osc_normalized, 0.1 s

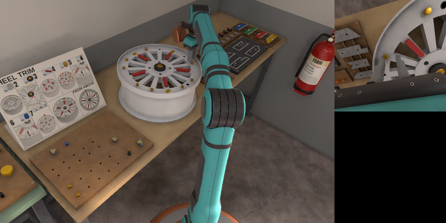R 591 -451 194, 0 0 -100, -10 99 0, 28. Base. Camera -105 459 919, 48 -53 -70, -69 -72 8

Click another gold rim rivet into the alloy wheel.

[-0.028, 0.176, 0.036, 0.000, 0.000, 0.000, 0.50, 0.000, 0.000, 0.000]
